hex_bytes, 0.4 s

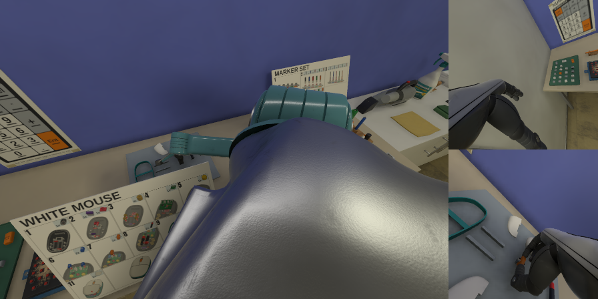R -195 622 456, 0 100 0, -41 0 91, 9, tips 17 29 106, 18 62 108, 7 44 74. L -502 215 -375, 0 100 0, 93 0 -36, 96, tips 15 12 123, 21 -106 124, 4 -106 125. Base. Head -69 51. Camera 1454, 0 78 63, 100 0 0

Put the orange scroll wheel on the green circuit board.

800800800800800800F398018277F280B7E77E58008007D8800800800800800800000800800800800800800800800800800800800800800
